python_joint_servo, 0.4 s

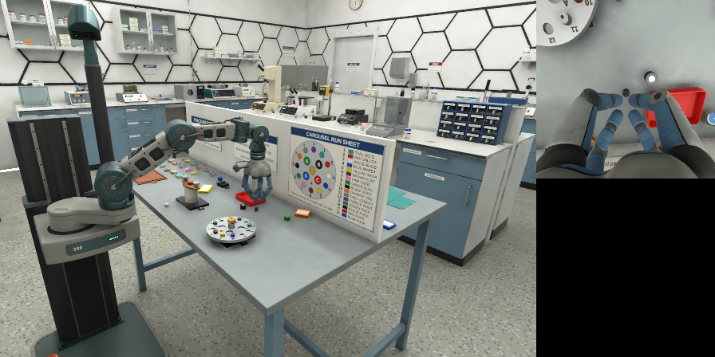R joints -48 -25 50 49 0 81 -55, 318 616 919, 0 0 -100, -62 78 0, 21, tips 0 -20 157, 20 0 157, 0 20 157, -19 0 157. Torso joints 539. Base. Camera 1244 -119 1407, -72 61 -33, 64 76 2
arm.servo_j([-0.841, -0.440, 0.873, 0.860, 0.001, 1.405, -0.964])
arm.gripper.move(0.021)
arm.move_thumb(0.000, -0.020, 0.157)
arm.move_index(0.020, 0.000, 0.157)
arm.move_middle(0.000, 0.020, 0.157)
arm.move_ring(-0.019, 0.000, 0.157)
torso.move(0.539)
base.move(0.000, 0.000, 0.000)

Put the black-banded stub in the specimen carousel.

arm.servo_j([-0.792, -0.499, 0.896, 0.974, -0.006, 1.267, -0.949])
arm.move_thumb(0.000, -0.019, 0.157)
arm.move_index(0.019, 0.000, 0.157)
arm.move_ring(-0.020, 0.000, 0.157)
